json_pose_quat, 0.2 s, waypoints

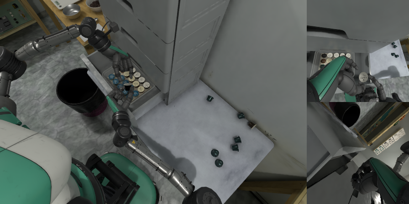R 447 106 241, 98 21 -1, -20 92 -34, 12, tips 15 29 124, 15 67 125, 6 45 63, -10 43 56, -22 42 51. L 474 134 270, -50 -60 -62, -81 6 59, 32, tips 15 -15 124, 15 -79 125, 7 -44 75, -10 -40 66, -21 -39 60. Base. Camera 235 -205 850, 33 28 -90, 60 -80 -3
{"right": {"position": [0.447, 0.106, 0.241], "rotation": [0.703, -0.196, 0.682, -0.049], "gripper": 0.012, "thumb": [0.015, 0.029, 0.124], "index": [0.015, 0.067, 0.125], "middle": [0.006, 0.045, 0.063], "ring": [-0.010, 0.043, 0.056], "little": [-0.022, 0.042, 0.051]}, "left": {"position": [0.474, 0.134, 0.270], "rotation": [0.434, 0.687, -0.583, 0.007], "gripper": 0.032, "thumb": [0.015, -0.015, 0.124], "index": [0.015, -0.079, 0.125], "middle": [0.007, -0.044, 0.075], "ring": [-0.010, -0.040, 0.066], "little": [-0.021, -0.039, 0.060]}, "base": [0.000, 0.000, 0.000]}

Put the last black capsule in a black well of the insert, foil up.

{"right": {"gripper": 0.000, "thumb": [0.016, 0.038, 0.122], "index": [0.017, 0.057, 0.123]}, "left": {"position": [0.470, 0.129, 0.265], "rotation": [0.438, 0.688, -0.578, 0.008], "gripper": 0.029, "thumb": [0.015, -0.018, 0.124], "index": [0.015, -0.076, 0.125]}}
